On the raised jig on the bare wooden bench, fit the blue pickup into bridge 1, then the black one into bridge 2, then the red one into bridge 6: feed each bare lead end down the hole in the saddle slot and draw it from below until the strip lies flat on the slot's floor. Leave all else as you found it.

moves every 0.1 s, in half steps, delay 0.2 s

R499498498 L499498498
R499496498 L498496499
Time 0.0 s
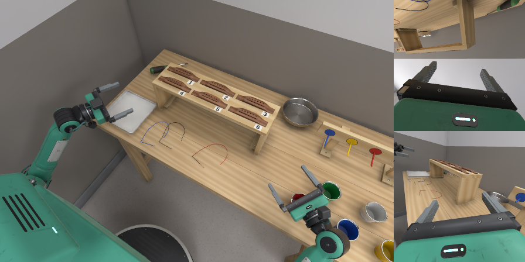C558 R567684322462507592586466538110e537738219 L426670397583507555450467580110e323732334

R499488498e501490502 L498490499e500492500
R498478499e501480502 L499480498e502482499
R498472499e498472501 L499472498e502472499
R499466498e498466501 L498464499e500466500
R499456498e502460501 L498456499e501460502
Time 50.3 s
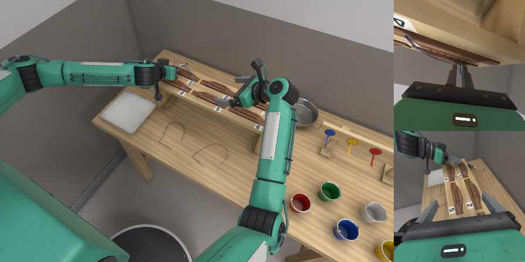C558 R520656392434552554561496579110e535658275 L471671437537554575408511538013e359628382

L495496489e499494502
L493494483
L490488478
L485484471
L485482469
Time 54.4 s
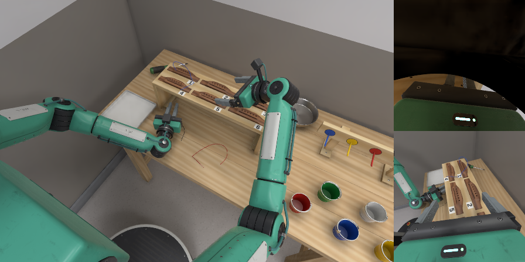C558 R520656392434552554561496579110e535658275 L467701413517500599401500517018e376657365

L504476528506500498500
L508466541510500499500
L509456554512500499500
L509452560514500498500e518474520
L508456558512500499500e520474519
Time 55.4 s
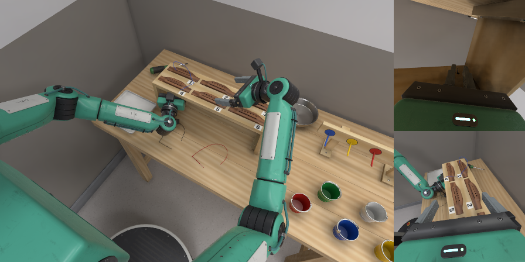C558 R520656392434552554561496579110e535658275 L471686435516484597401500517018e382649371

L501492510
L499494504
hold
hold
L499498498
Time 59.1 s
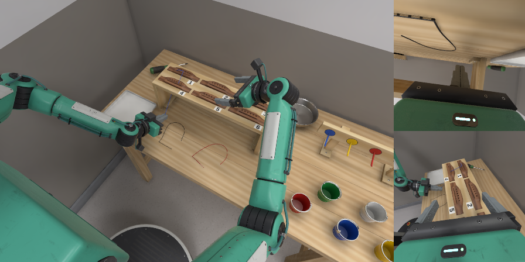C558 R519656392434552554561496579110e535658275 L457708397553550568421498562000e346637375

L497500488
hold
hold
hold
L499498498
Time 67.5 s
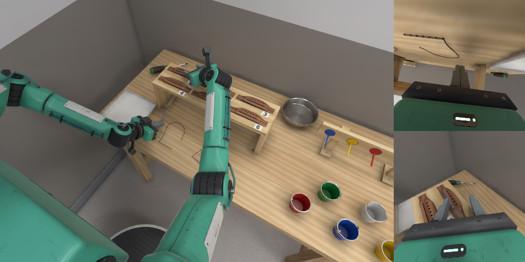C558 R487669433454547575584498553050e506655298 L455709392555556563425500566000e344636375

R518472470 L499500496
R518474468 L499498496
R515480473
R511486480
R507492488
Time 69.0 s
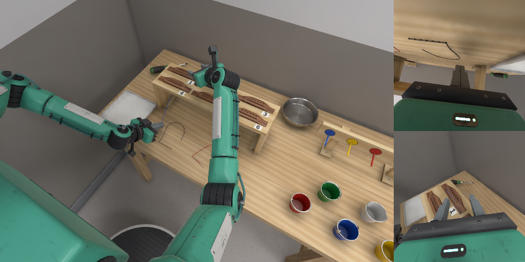C558 R492662425454547575585498553050e512659292 L455710391555556563425500566000e345637375

hold
hold
L499498498500502500522
hold
hold
hold
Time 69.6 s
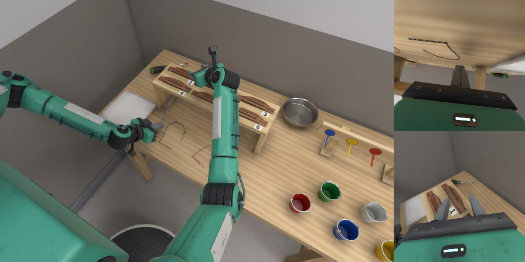C558 R492662425454547575585498553050e512659292 L455710391555556562425500566019e344636375

R506496492500498500540 L501496498498496499500
R515496485500498500540 L503496497494490493500
R530496475499496498540 L507494496486482487500
R547494460499494498528 L509492493478470481500
R562492447500490500500 L512492492470458473500
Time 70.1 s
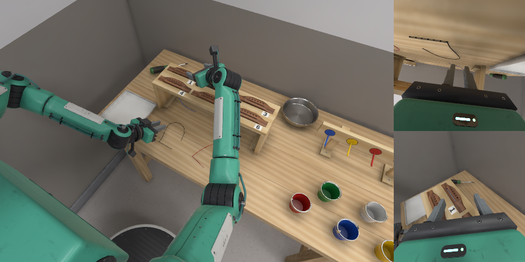C558 R494662423453547575584498554092e514660290 L455709391554556563422506562022e345638374

R574492437498488499500 L516490491463450467500
R579490434498488499500 L516488491460446463500
R580490431499486498500e557494461 L514490492460444462500e520532484
R580492431499486498500 L514490492462442463500
R582492431498486499500 L517488493462442463500
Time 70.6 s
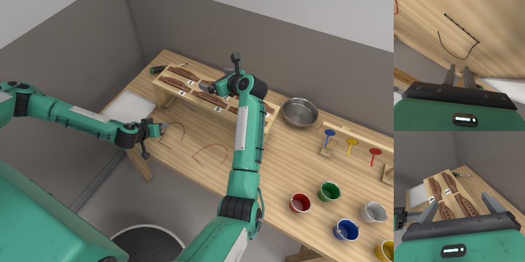C558 R513661408447549569578497562110e528661279 L459707389543563564412544515022e348647369

R580492431498486499500 L516490491465442464500
R580490431499488498500 L514490492467440464500
R580490431499488498500 L514490492469438463500
R580490431498486499500 L514492492471438465500
R574492437498488499500 L515496494474438466500
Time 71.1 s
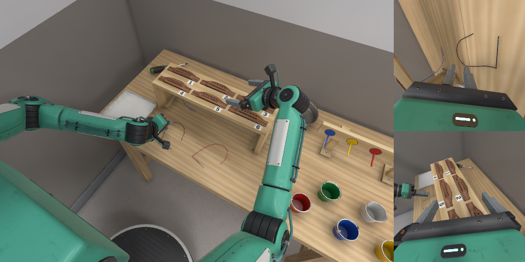C558 R535659388440551561570496572110e541658268 L463705387531572561443566451022e355658361

R563494445498490499500 L515500494473436464500
R548494457498492499500 L516502491473436464500
R532494472500494500500 L514506492476434465500e544538458
R516496483 L514506492478432467500
L514506492478434467500
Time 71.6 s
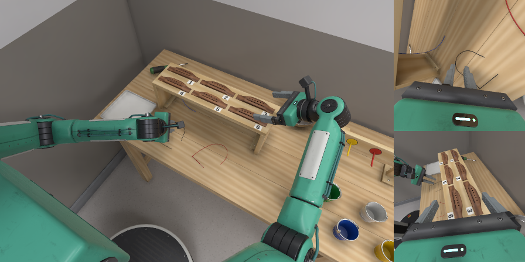C558 R553658374435552554563497578110e548654263 L468705385520580556508556418022e365671349

L514506492478434467500
L512506492481430468500
L514506492483430469500
L516508491484430471500
L514506492484434473500e553514454
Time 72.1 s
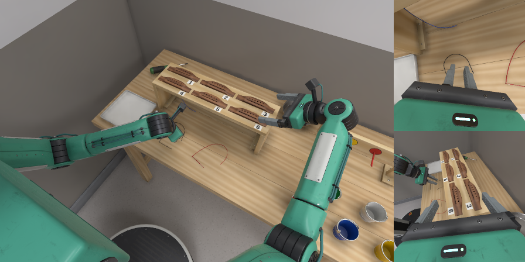C558 R554657372434552554562497579110e549653262 L472707383511586549573527437022e379680334

L510504493487442477500e543508463
L507502494491456482500
L505502495494472487500
R498496499 L501500498496484493500
hold
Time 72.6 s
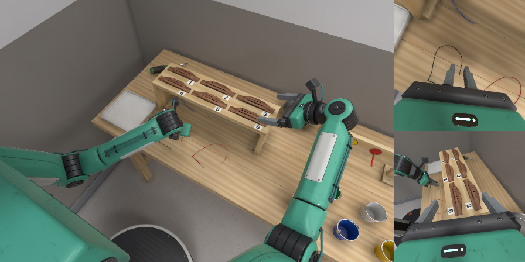C558 R554657372434552554562497579110e549653262 L476709381506590542598502482022e389683323

hold
hold
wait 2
R494498502 L496498501
hold
hold
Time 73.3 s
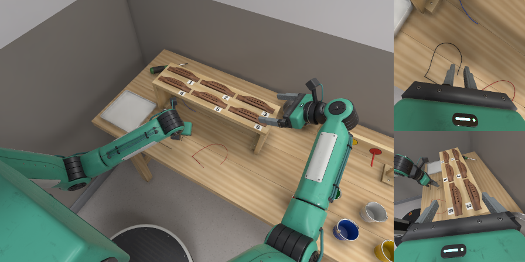C558 R554657372434552554562497579110e549653262 L476710381505591541599500487022e390683323

R496498499
hold
L498498499500500500493
L499502502496498499500
L500506506487496499500
L501514512475490501500
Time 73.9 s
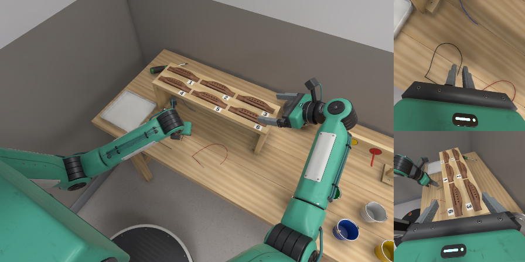C558 R554657373434552554562497579110e549653262 L476710381505591541599500487015e390683323

L503520518465486502500
L504524522461484501500
L506526521460484499500
L504522513469488501500
L500514508482492501500
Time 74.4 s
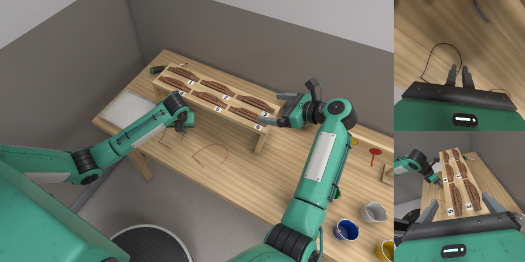C558 R554658373434552554562497579110e548653262 L478716386501600510600499501015e402678328

L499508502492496500500
L498506499
L498502499499500498500
hold
L498502499500500500500
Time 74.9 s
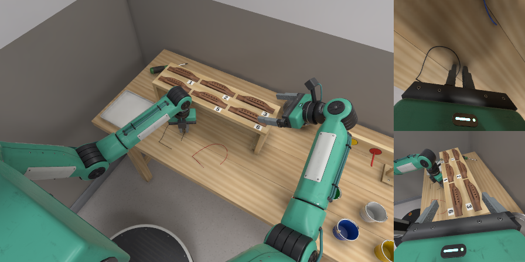C558 R554657373434552554562497579110e548653262 L478719388501600500600499504015e405676330

hold
L498502499500500500497
hold
L498502501500500500496
hold
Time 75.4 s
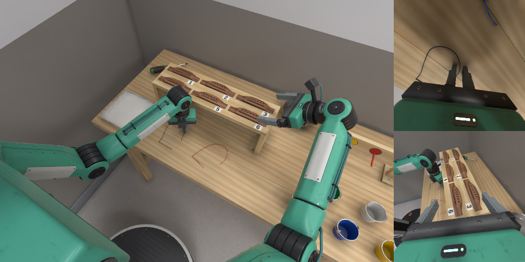C558 R554657373434552554562497579110e548653262 L478719388500600500600500504012e405676330

L500502500501500498497
hold
L498502499500500500497
hold
hold
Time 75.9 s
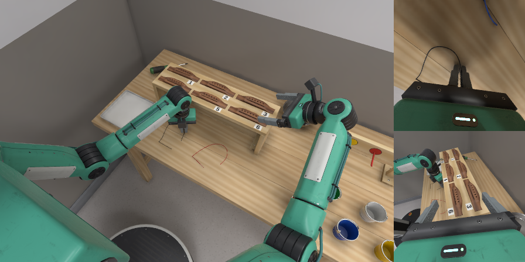C558 R554657373434552554562497579110e549653262 L478719388500600500600500505001e405675330

hold
L498500499
hold
L498498499
L497494497
L496490495501500498500
L493480490505504495500
L489470484510506493500
L491458482519510486500
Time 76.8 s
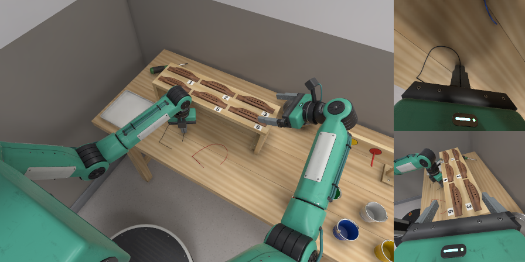C558 R554658373434552554562497579110e549653262 L478717387501600501600499504001e404677329

L491446477527514480500
L491438476535518476500
L493434475540520472500e428524473
L494440479538520473500
L496450480531518479500
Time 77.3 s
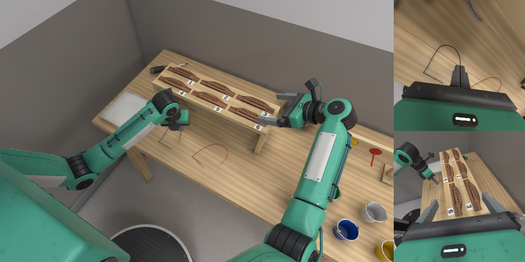C558 R554657373434552554562497579110e548653262 L476703381520595524598482489001e388684320

L498464486522512483500
L498476492514506490500
L498486494507504494500
hold
hold
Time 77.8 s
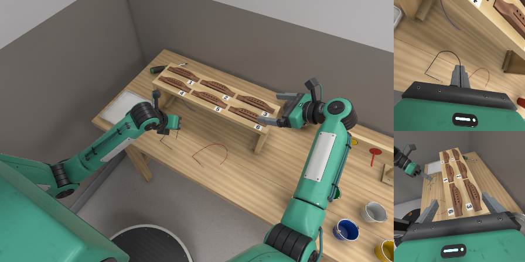C558 R554657373434552554562497579110e548653263 L475693377539583540591471472001e378686317

hold
hold
L498500501
hold
hold
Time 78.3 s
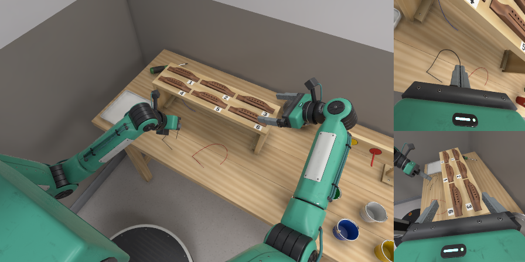C558 R554657373434552554562497579110e548653262 L475693377539583540591470471001e378686317

hold
hold
hold
hold
hold
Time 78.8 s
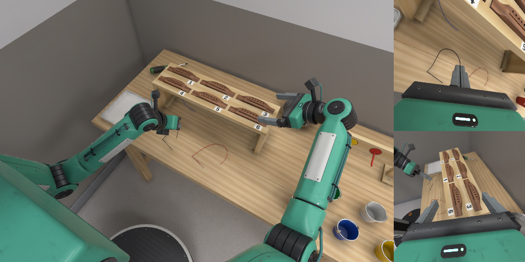C558 R554657373434552554562497579110e548653262 L475693377539583540591470471001e378686317

hold
hold
hold
L498486501504502499500
L498466499508504498500
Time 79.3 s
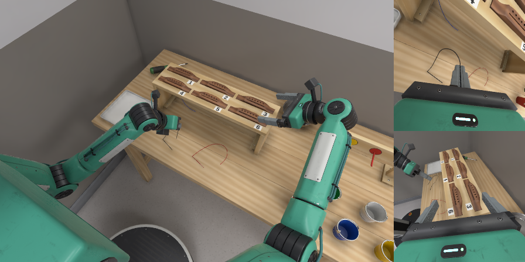C558 R554657373434552554562497579110e548653262 L475693377539583540591471471001e378686317

L498440499512506499500
L499416498516506498500
L507394494521508494500
L514380492523512493500e525484545
L525380487522512496500e541478551
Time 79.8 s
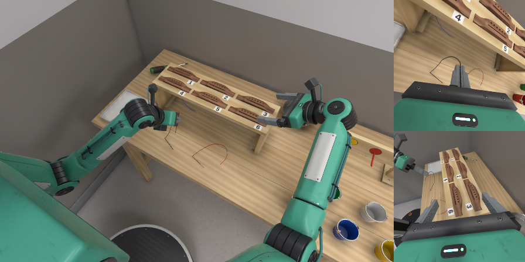C558 R554657373434552554562497579110e548653262 L476678377543577547589472464001e380685321

L537382483522510496500e561474545
L551382475521510494500e576468541
L560386470519510495500e586462540
L565388471519510495500e590454539
L563390474519508495500e587448535
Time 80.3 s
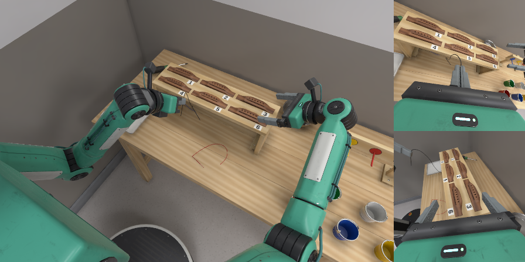C558 R554658373434552554562497579110e549653263 L487644372553563557583477449001e398677333

L559404481518508497500
L554422491514508498500
L545446504513508501500
L540466518513508502500
L537480527511506503500
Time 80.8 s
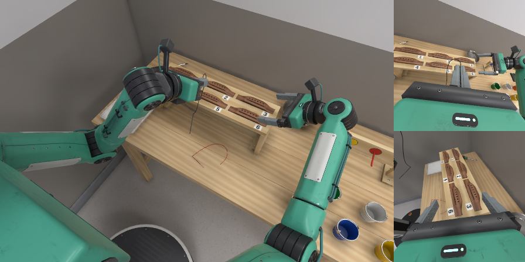C558 R554657373434552554562497579110e548653262 L504619367559552562578484440001e417663341

L534490532509506504500
L534494532507506504500
L532492532507506504500
L532496531509506504500
L527502530509506502500
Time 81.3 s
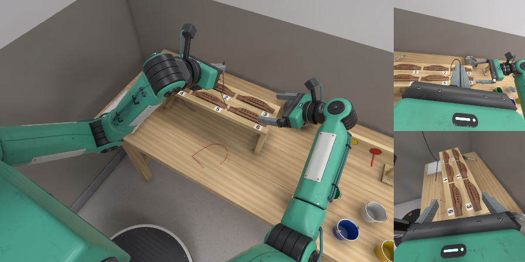C558 R554657373434552554562497579110e548653262 L515615375560549563575493434001e421657346

L520518526507504502500
L512534521505502503500
L504556513504502501500e469522501
L495572510
L488578510501500498500
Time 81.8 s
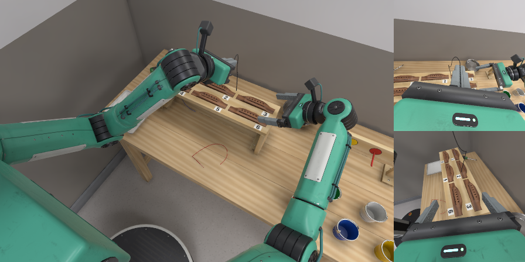C558 R554658373434552554562497579110e548654262 L522621383561547564572500431001e418658348

L487576512
L483568521503500497500
L480556533
L475542544503500495500
L472534554505500495500e452506516
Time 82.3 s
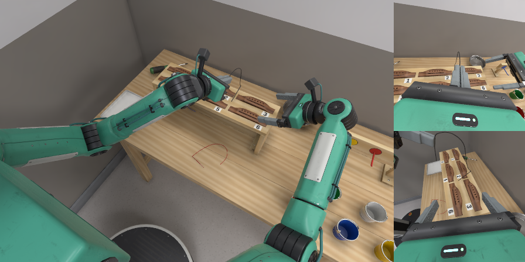C558 R554657373434552554562497579110e549654262 L519642388562544565572500431001e405667345

L468530557505500495500
L469528559505500495500
L471526558505500495500
L469526559505500496500
L471522552505500496500
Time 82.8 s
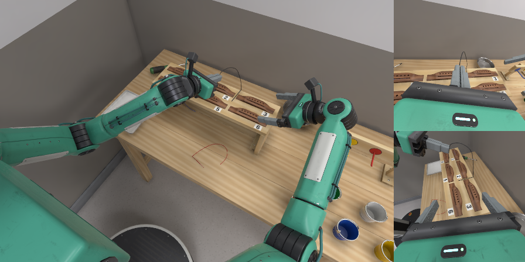C558 R554657373434552554562497579110e548653262 L512652403564539566572499431001e393669348

L477518542505500496500
L484514530503500497500
L488508518
hold
L496498501
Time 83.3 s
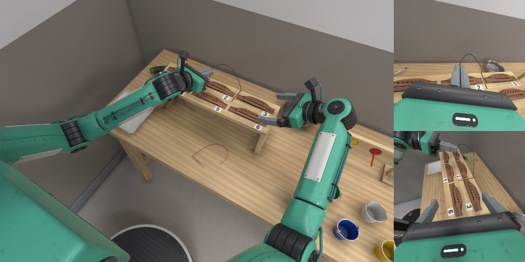C558 R554657373434552554562497579110e549653262 L507657416565534567572500431001e387669350

hold
hold
hold
hold
hold
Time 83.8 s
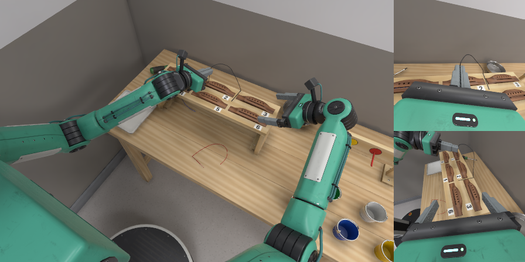C558 R554657373434552554562497579110e549653262 L507657416565534568572500431001e387669350

hold
hold
hold
hold
hold
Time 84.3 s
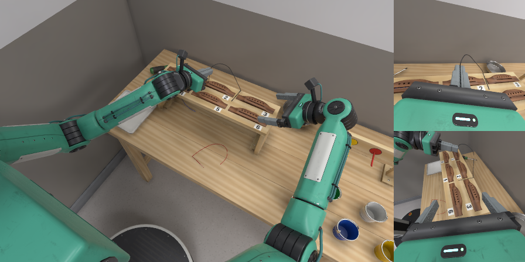C558 R554657373434552554562497579110e549653262 L507657416565534568572500431001e387669351

hold
hold
hold
hold
hold
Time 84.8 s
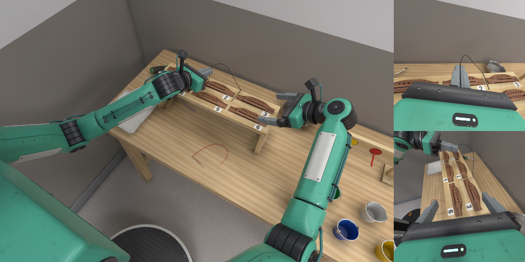C558 R554657373434552554562497579110e549653262 L507657416565534568572500431001e387669351

hold
hold
hold
hold
hold
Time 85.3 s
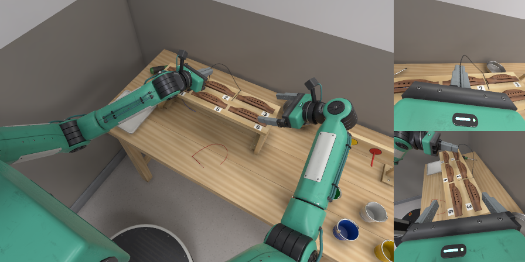C558 R554657373434552554562497579110e549653262 L507657416565534568572500431001e387669351

hold
hold
hold
hold
hold
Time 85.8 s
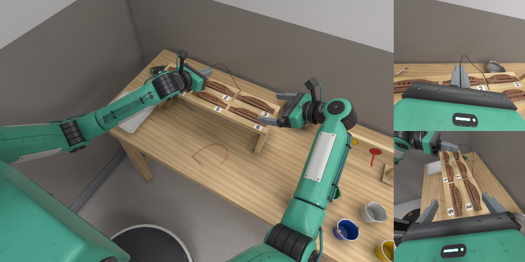C558 R554657373434552554562497579110e549653262 L507657416565534568572500431001e387669351

hold
hold
hold
hold
hold
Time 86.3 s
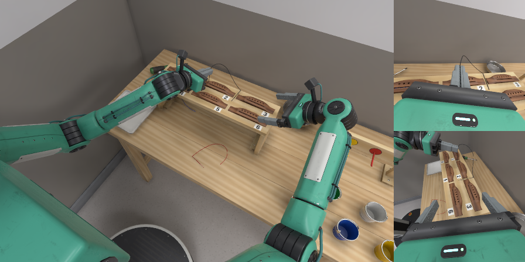C558 R554657373434552554562497579110e549653262 L507657416565534568572500431001e387669351

hold
hold
hold
hold
hold
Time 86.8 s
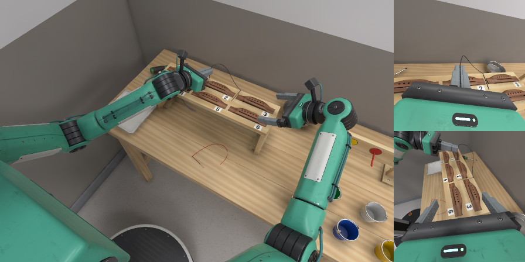C558 R554657373434552554562497579110e549653262 L507657416565534568572500431001e387669351

hold
hold
hold
hold
hold
